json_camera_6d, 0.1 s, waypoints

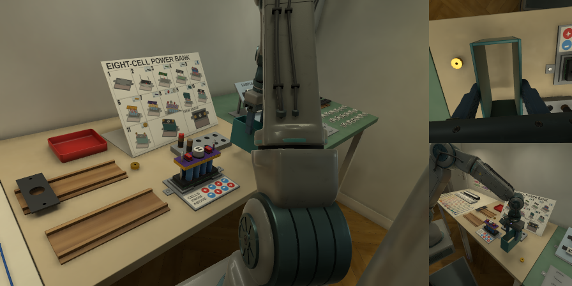R 130 -49 862, -11 87 48, -72 27 -64, 57. Camera 1282, 12 -87 -48
{"arm": {"position": [0.130, -0.049, 0.862], "rotation": [0.684, 0.420, -0.597, -0.721, 0.265, -0.640], "gripper": 0.057}}

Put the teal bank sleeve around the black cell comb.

{"arm": {"position": [0.121, -0.095, 0.822], "rotation": [0.786, 0.376, -0.491, -0.608, 0.327, -0.723], "gripper": 0.047}}
